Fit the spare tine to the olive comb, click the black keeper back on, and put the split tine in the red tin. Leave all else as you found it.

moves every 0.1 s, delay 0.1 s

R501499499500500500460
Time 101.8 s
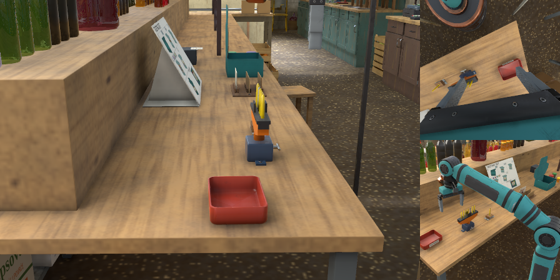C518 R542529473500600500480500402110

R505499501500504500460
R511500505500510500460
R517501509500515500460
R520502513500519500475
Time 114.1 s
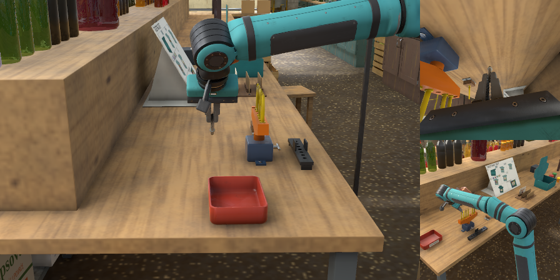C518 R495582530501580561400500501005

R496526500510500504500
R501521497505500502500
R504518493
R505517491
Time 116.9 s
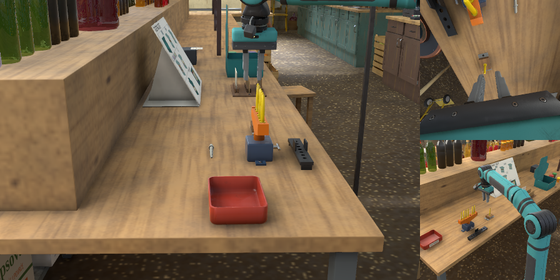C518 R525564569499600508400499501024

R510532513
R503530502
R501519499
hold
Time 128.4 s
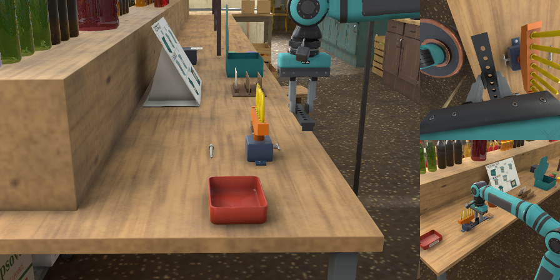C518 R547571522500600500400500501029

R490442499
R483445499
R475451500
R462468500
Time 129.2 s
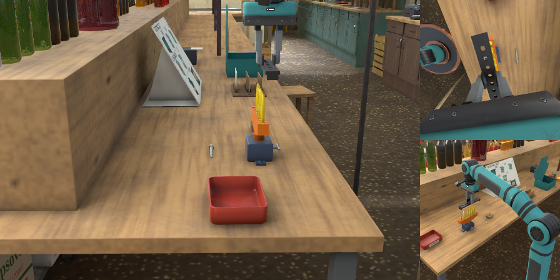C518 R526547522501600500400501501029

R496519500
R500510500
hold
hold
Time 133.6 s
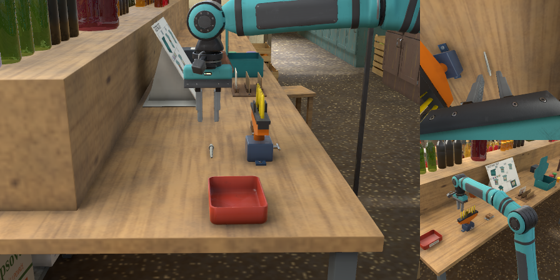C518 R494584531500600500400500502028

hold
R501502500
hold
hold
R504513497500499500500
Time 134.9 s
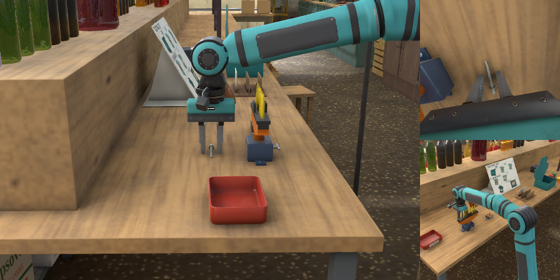C518 R496601529500600500400500501028

hold
hold
R501495500
R501481499
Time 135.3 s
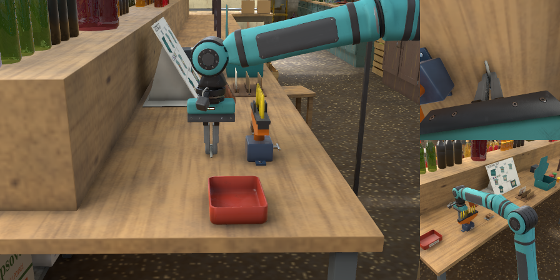C518 R496601529500600500400500501006

R501465497
R503453488
R505452478
R507460464
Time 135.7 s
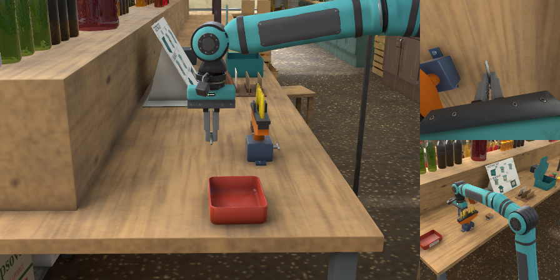C518 R496590528500600500400500501006

R509470455
R510481447
R511489444
R511495443
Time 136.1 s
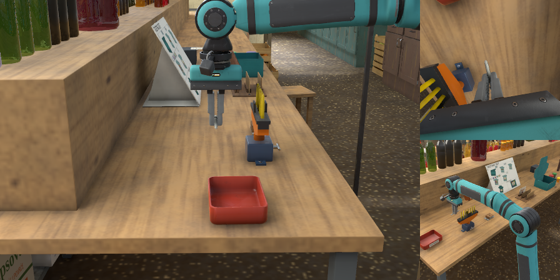C518 R498578512500600501400500501006

R511498444
R511499444
R511499443
R511499443
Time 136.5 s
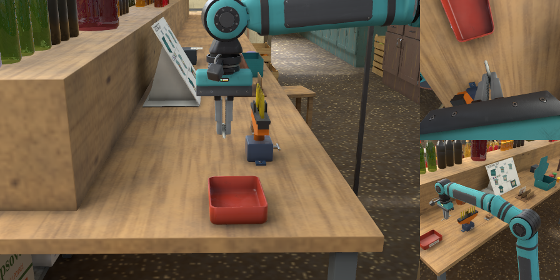C518 R502577490500600501400500501006

R511501443
R511504444
R510508448
R507517464
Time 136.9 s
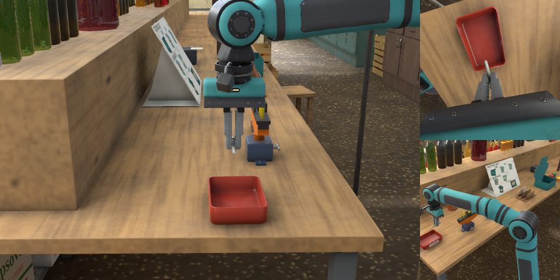C518 R505578468500600501400500501006

R504523482
R502518495
hold
R502500501
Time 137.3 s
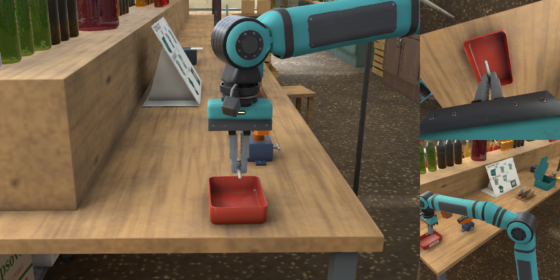C518 R507585458500600500400500501006

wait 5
R501498501
hold
hold
hold
R499517497
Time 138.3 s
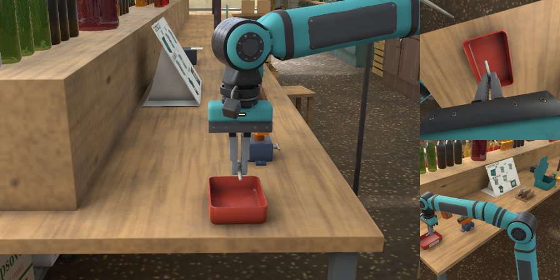C518 R507586458500600500400500501006

R498534493
R498540493
R500530497500500500516
R501515501
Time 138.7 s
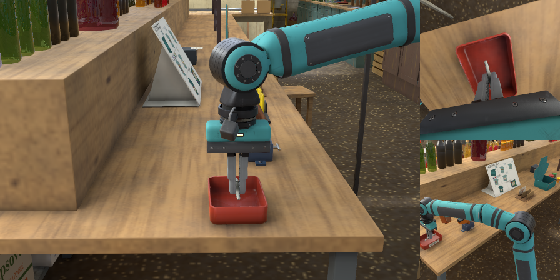C518 R506596456500600500400500501006

R501505501
hold
hold
hold
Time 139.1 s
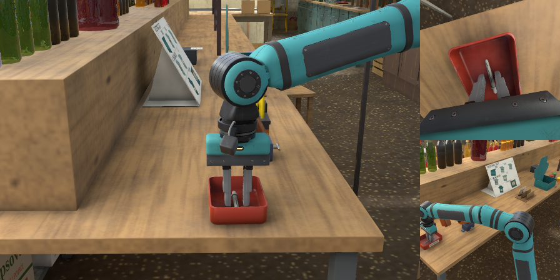C518 R506600455500600500400500501022

R501479501
R501459501
R502441501
R501439501
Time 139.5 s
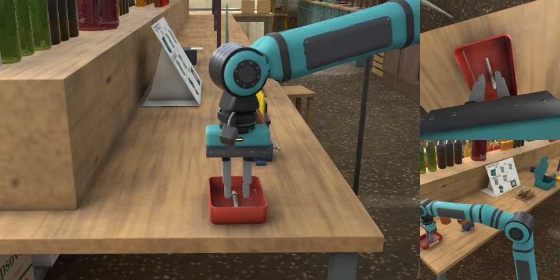C518 R506593456500600500400500501022

R501442501
R501451501
R501469501
hold
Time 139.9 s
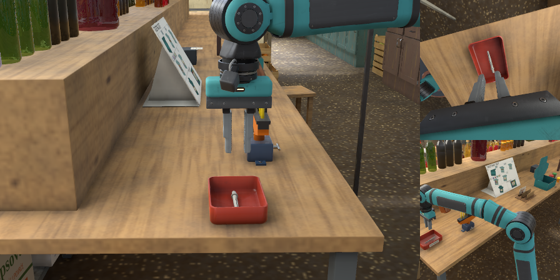C518 R506572456500600500400500501022

R501497500
hold
hold
hold
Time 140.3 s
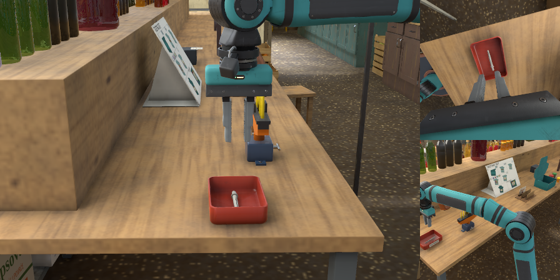C518 R506569455500600500400500501022

hold
hold
hold
hold
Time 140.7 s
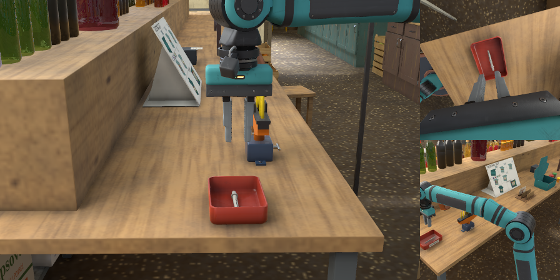C518 R506569455500600500400500501022

hold
hold
hold
hold
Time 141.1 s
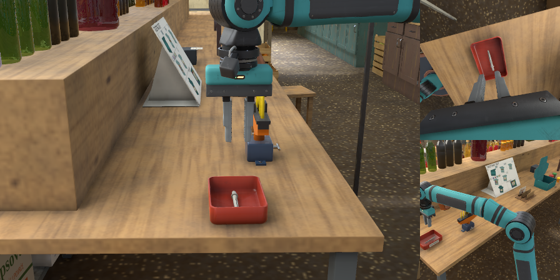C518 R506569455500600500400500501022

done
